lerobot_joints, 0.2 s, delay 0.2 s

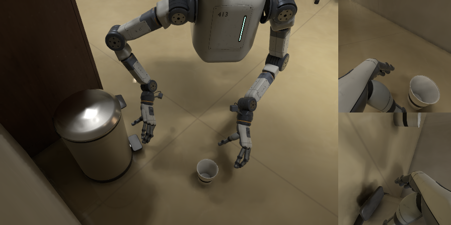R joints -12 67 -71 97 -63 -54 78, 229 -364 106, 37 -60 -71, 80 59 -8, 96, tips 16 -12 123, 21 104 125, 4 106 125, -12 106 122, -28 101 104. L joints -9 18 -39 97 -28 -34 103, 385 20 155, 29 -60 -75, -90 -44 0, 96, tips 15 12 123, 21 -106 124, 4 -106 125, -13 -107 122, -28 -104 102. Torso joints 20. Camera 900 -224 1066, -64 0 -77, 2 100 -2
{"right_j1.pos": -11.9, "right_j2.pos": 66.7, "right_j3.pos": -70.6, "right_j4.pos": 97.3, "right_j5.pos": -62.8, "right_j6.pos": -54.0, "right_j7.pos": 78.5, "right_grip.pos": 100, "right_thumb_x.pos": 15.6, "right_thumb_y.pos": -12.2, "right_thumb_z.pos": 123.1, "right_index_x.pos": 21.3, "right_index_y.pos": 104.5, "right_index_z.pos": 124.7, "right_middle_x.pos": 4.2, "right_middle_y.pos": 106.4, "right_middle_z.pos": 124.9, "right_ring_x.pos": -12.5, "right_ring_y.pos": 106.5, "right_ring_z.pos": 121.7, "right_little_x.pos": -27.5, "right_little_y.pos": 101.2, "right_little_z.pos": 103.9, "left_j1.pos": -8.9, "left_j2.pos": 18.5, "left_j3.pos": -38.8, "left_j4.pos": 97.5, "left_j5.pos": -28.2, "left_j6.pos": -34.1, "left_j7.pos": 103.2, "left_grip.pos": 100, "left_thumb_x.pos": 15.1, "left_thumb_y.pos": 12.0, "left_thumb_z.pos": 123.1, "left_index_x.pos": 21.1, "left_index_y.pos": -105.7, "left_index_z.pos": 124.2, "left_middle_x.pos": 4.0, "left_middle_y.pos": -106.2, "left_middle_z.pos": 125.3, "left_ring_x.pos": -12.6, "left_ring_y.pos": -106.9, "left_ring_z.pos": 121.5, "left_little_x.pos": -28.2, "left_little_y.pos": -104.4, "left_little_z.pos": 102.2, "t1.pos": 19.6}

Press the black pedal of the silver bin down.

{"right_j1.pos": -12.4, "right_j2.pos": 65.4, "right_j3.pos": -69.0, "right_j4.pos": 94.0, "right_j5.pos": -62.7, "right_j6.pos": -53.9, "right_j7.pos": 87.7, "right_grip.pos": 100, "right_thumb_x.pos": 15.6, "right_thumb_y.pos": -12.0, "right_thumb_z.pos": 122.6, "right_index_x.pos": 21.4, "right_index_y.pos": 106.3, "right_index_z.pos": 123.7, "right_middle_x.pos": 4.2, "right_middle_y.pos": 106.6, "right_middle_z.pos": 124.9, "right_ring_x.pos": -12.4, "right_ring_y.pos": 106.9, "right_ring_z.pos": 121.6, "right_little_x.pos": -28.3, "right_little_y.pos": 104.4, "right_little_z.pos": 101.8, "left_j1.pos": -8.9, "left_j2.pos": 18.5, "left_j3.pos": -38.8, "left_j4.pos": 97.5, "left_j5.pos": -28.2, "left_j6.pos": -34.1, "left_j7.pos": 103.2, "left_grip.pos": 100, "left_thumb_x.pos": 15.0, "left_thumb_y.pos": 12.0, "left_thumb_z.pos": 123.1, "left_index_x.pos": 21.1, "left_index_y.pos": -105.6, "left_index_z.pos": 124.2, "left_middle_x.pos": 4.0, "left_middle_y.pos": -106.2, "left_middle_z.pos": 125.3, "left_ring_x.pos": -12.6, "left_ring_y.pos": -106.9, "left_ring_z.pos": 121.5, "left_little_x.pos": -28.2, "left_little_y.pos": -104.4, "left_little_z.pos": 102.2, "t1.pos": 19.6}
